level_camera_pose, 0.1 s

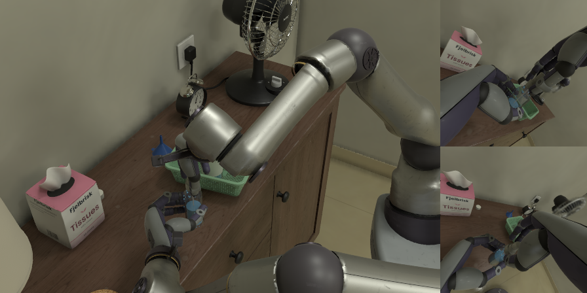R -71 723 777, -1 100 3, -25 -4 97, 35, tips 17 25 137, 25 77 138, 5 77 137, -11 30 88. L -73 784 772, 62 20 76, 76 5 -64, 31, tips 17 -26 137, 24 -73 138, 6 -74 138, -14 -73 134. Camera 933, -1 63 77, 100 2 0
R482681444499600503475496597035t500500500i500500500m500500500r500500500 L482696443562520576576505436031t500500500i500500500m500500500r500500500

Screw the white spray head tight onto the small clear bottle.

R482681444499600503438497579035 L482696443562520576577505436016t501469490i498519494m500511496r500505499
